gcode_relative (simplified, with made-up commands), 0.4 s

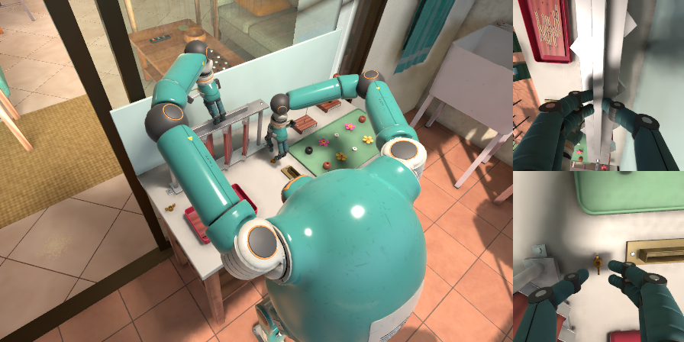R 464 -157 875, -3 0 -100, -100 -8 3, 27, tips 0 -23 145, 12 22 147, -12 22 147. L 558 48 1073, -10 -14 -99, 99 3 -10, 6, tips 0 11 145, 12 -12 146, -12 -11 147. Base. Camera -167 390 1746, 52 -38 -77, -54 -84 5

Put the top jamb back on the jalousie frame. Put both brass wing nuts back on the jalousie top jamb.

T1 G91 G1 X0.0 Y0.0 Z0.0 A0.0 B0.0 C0.0 S27.5
T2 G91 G1 X0.0 Y0.2 Z-10.0 A0.0 B0.0 C0.0 S0.0
